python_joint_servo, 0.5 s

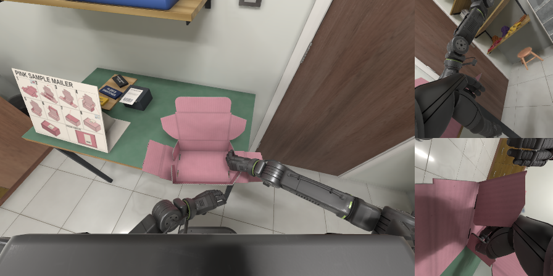R joints 14 50 -59 111 22 -16 -60, 438 -110 821, 85 9 -52, -20 97 -15, 0, tips 13 33 105, 18 45 105, 3 42 105, -11 40 102, -23 40 92. L joints -23 23 -37 120 -143 38 138, 243 -27 797, 15 -32 -93, -36 86 -36, 66, tips 12 0 104, 18 -79 105, 3 -79 105, -11 -79 102, -23 -80 90. Torso joints 780. Base. Head 0 56. Camera 122 0 1438, 56 0 -83, 0 -100 0
right.servo_j([0.252, 0.876, -1.030, 1.934, 0.391, -0.282, -1.043])
right.gripper.move(0.000)
right.move_thumb(0.013, 0.033, 0.105)
right.move_index(0.018, 0.045, 0.105)
right.move_middle(0.003, 0.042, 0.105)
right.move_ring(-0.011, 0.040, 0.102)
right.move_little(-0.023, 0.040, 0.092)
left.servo_j([-0.400, 0.403, -0.650, 2.102, -2.498, 0.660, 2.409])
left.gripper.move(0.066)
left.move_thumb(0.012, 0.000, 0.104)
left.move_index(0.018, -0.079, 0.105)
left.move_middle(0.003, -0.079, 0.105)
left.move_ring(-0.011, -0.079, 0.102)
left.move_little(-0.023, -0.080, 0.090)
torso.move(0.780)
base.move(0.000, 0.000, 0.000)
head.move(0.001, 0.980)

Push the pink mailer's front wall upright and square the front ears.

right.servo_j([0.252, 0.876, -1.030, 1.932, 0.391, -0.279, -1.043])
right.move_thumb(0.012, 0.046, 0.100)
right.move_index(0.017, 0.041, 0.103)
right.move_middle(0.004, 0.037, 0.103)
right.move_ring(-0.010, 0.038, 0.102)
left.servo_j([-0.339, 0.322, -0.695, 2.027, -2.503, 0.679, 2.398])
left.move_ring(-0.011, -0.080, 0.102)
